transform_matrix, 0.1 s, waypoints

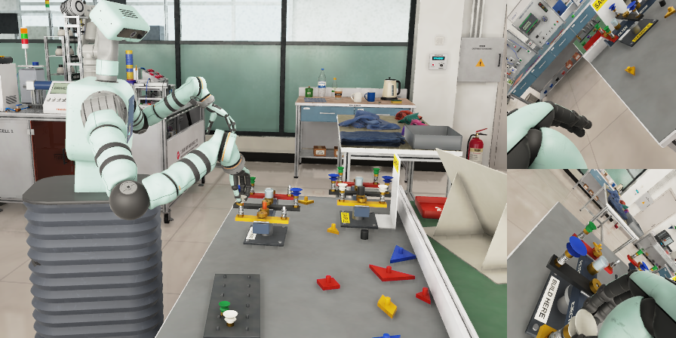R 415 -239 956, 8 4 -100, 58 81 8, 12, tips 12 25 104, 20 51 105, 6 48 105. L 401 411 1038, 0 0 -100, -98 17 0, 81, tips 13 10 103, 18 -89 104, 3 -90 105. Base. Camera 252 -1683 1382, 13 96 -23, 99 -13 1
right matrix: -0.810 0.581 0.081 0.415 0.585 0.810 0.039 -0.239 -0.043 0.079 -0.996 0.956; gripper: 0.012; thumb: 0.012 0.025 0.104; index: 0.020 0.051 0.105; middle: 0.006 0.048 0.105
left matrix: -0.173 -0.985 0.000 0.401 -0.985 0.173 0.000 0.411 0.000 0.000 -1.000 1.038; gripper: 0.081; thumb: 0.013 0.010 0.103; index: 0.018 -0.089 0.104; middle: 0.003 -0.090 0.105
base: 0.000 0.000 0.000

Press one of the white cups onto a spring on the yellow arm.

right matrix: -0.811 0.581 0.072 0.414 0.584 0.810 0.042 -0.238 -0.034 0.077 -0.996 0.956; gripper: 0.000; thumb: 0.014 0.039 0.100; index: 0.018 0.042 0.102; middle: 0.005 0.043 0.103
left matrix: -0.173 -0.985 -0.005 0.400 -0.985 0.173 -0.003 0.412 0.004 0.005 -1.000 1.038
base: 0.000 -0.001 0.000
